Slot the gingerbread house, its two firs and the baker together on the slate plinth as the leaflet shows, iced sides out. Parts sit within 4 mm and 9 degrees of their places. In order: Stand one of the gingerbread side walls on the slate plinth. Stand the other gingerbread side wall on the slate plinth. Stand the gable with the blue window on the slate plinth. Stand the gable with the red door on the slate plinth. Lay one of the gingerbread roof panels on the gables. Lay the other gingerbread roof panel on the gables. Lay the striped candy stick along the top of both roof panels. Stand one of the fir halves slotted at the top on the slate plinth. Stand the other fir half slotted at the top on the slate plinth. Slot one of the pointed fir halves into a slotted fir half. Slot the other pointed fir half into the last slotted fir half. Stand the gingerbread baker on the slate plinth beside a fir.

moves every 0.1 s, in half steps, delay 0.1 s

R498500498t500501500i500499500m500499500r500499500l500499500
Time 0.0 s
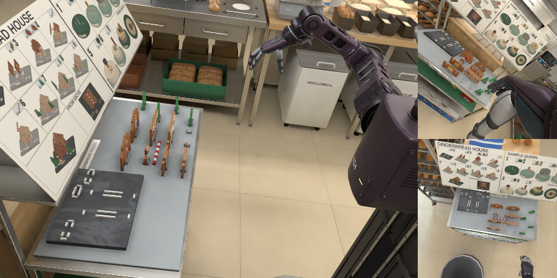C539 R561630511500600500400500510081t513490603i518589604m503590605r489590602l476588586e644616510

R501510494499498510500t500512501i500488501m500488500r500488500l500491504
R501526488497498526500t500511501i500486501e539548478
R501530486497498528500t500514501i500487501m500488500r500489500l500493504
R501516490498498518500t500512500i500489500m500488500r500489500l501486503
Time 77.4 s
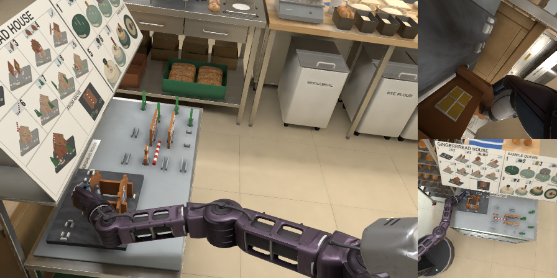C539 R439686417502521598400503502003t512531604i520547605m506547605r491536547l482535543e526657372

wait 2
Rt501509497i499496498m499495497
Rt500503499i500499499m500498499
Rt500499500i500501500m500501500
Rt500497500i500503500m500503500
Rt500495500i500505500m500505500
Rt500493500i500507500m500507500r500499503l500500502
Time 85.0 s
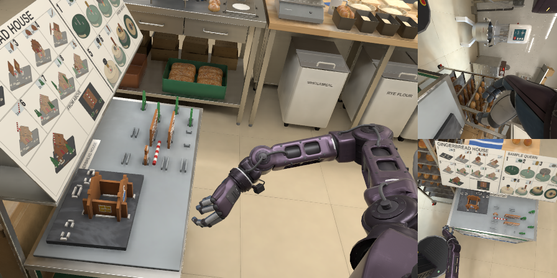C539 R513668388422562506489496401028t512519605i520560605m506560605r491534555l482533550e611621412

B497471522
B497468524
B496464527
B496461529
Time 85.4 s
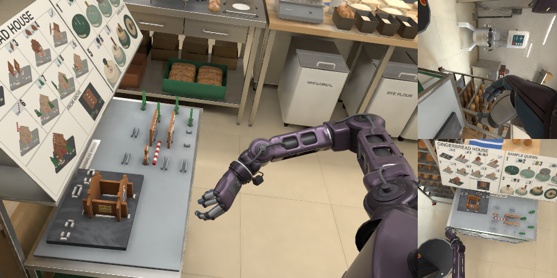C539 R514668393422562501496497400028t512519605i520560605m506560605r491534555l482533550e610621424

B496458531
B496456532
B495453535
B495450537
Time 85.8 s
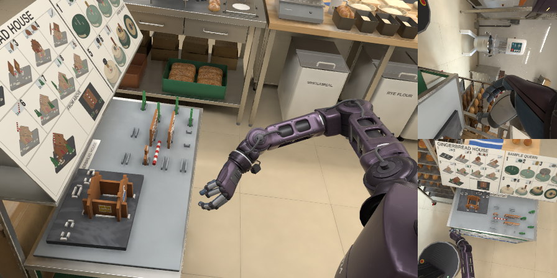C539 R515668401422562493506496400028t512519605i520560605m506560605r491534555l482533550e608621441

B495447539
B495446540
B495443542
B495441544
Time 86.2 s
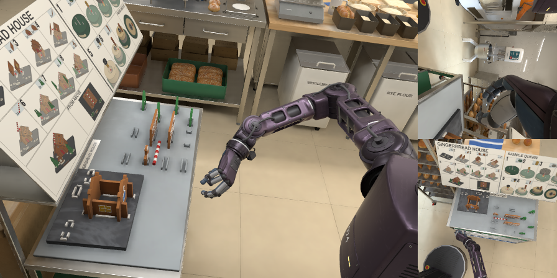C539 R516668410423562485516496401028t512519605i520560605m506560605r491534555l482533550e605621456

B495440545
B495439545
B494437546
B494436548
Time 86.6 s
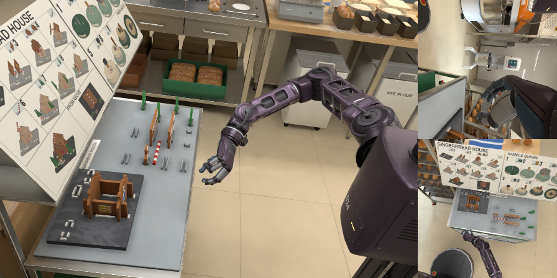C539 R515668423426562474530497405028t512519605i520560605m506560605r491534555l482533550e595621484

B495436548
B495434549
B495433549
B494434549
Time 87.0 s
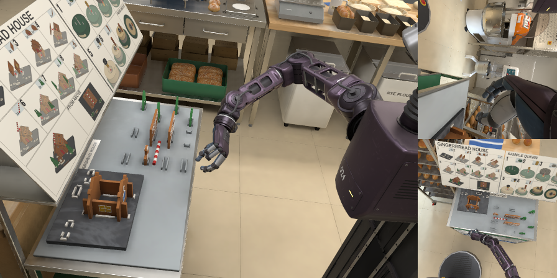C539 R513668433430562465542496409028t512519605i520560605m506560605r491534555l482533550e586621501

B494433550
B494433550
B495433549
B495434549
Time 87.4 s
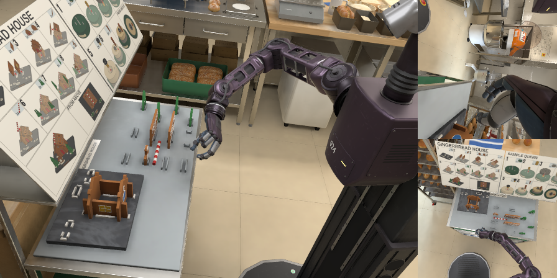C539 R508668446436562454556497417028t512519605i520560605m506560605r491534555l482533550e567621528

B495435549
B494435548
B494436547
B494437546
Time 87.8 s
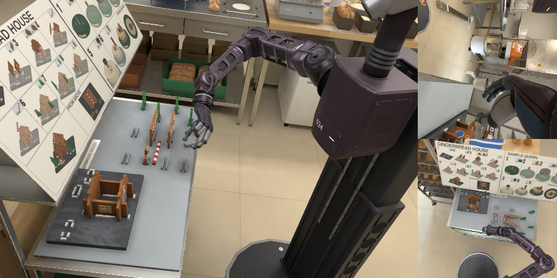C539 R503668457443562446567497426028t512519605i520560605m506560605r491534555l482533550e550621546

B495440545
B495442543
B495444542
B495444541
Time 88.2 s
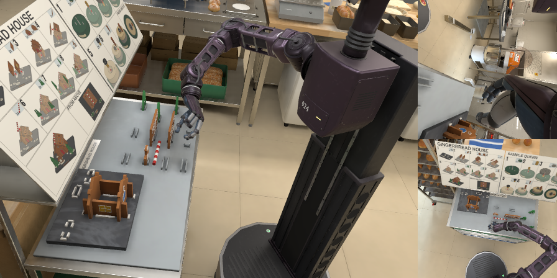C539 R497668465450562440575496434028t512519605i520560605m506560605r491534555l482533550e536621557

B495447539
B495449538
B496452536
B496455533
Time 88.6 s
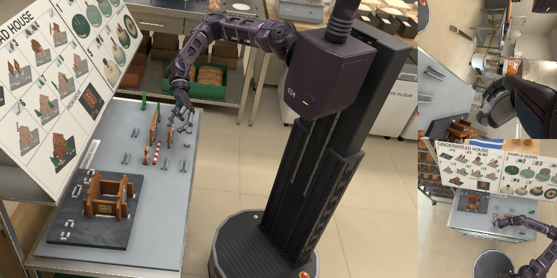C539 R489668473458562434583496444028t512519605i520560605m506560605r491534555l482533550e514621570

B496458531
B496460530
B496463527
B496466525
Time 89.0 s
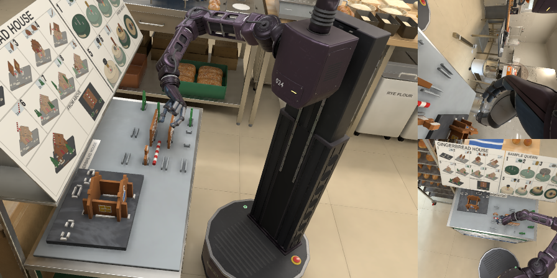C539 R484668478464562430587496451028t512519605i520560605m506560605r491534555l482533550e500621577

B497470523
B497473521
B497477517
B498480515
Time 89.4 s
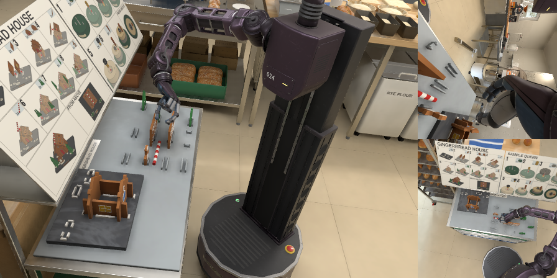C539 R480668480468562428590496457028t512519605i520560605m506560605r491534555l482533550e490621581

B498483512
B498487510
B499491507
B500495504
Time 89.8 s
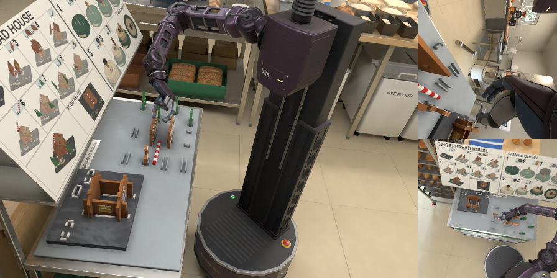C539 R478668482470562428591496459028t512519605i520560605m506560605r491534555l482533550e485621582

hold
hold
hold
hold
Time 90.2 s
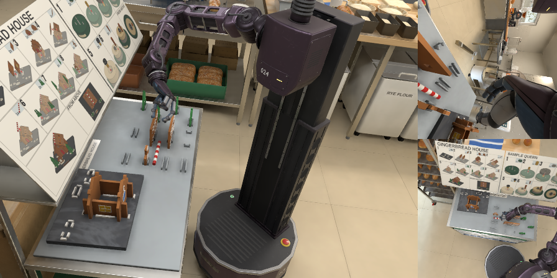C539 R477668482471562427592496460028t512519605i520560605m506560605r491534555l482533550e484621582

R504502504502498500500
R513514530510492499500
R524528557519486496500
R528536577525480495500
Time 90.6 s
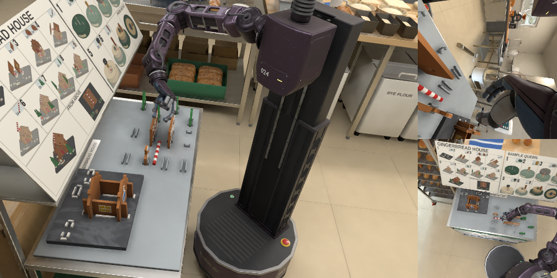C539 R479670487474566430593498464028t512519605i520560605m506560605r491534555l482533550e485619585

R527538583527478495500
R525536585526478497500
R523536585526478497500
R521532585525476497500
